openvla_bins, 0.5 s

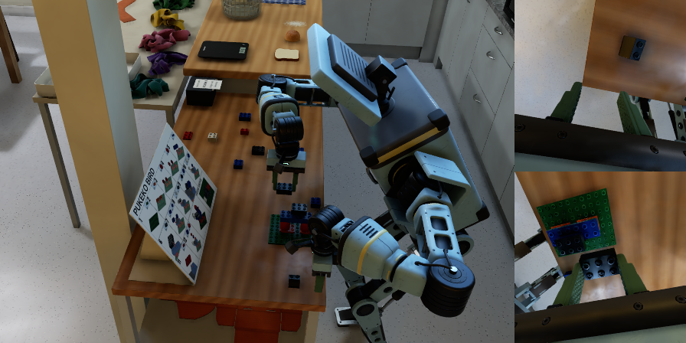R 83 45 1573, -2 78 63, -100 -7 6, 46. L 166 289 1393, -2 79 62, 11 -61 78, 52. Base. Camera 1164, 1 -78 -62

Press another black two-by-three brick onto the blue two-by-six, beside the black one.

160 176 113 128 128 128 84 128 128 128 128 128 128 121 128 128 128
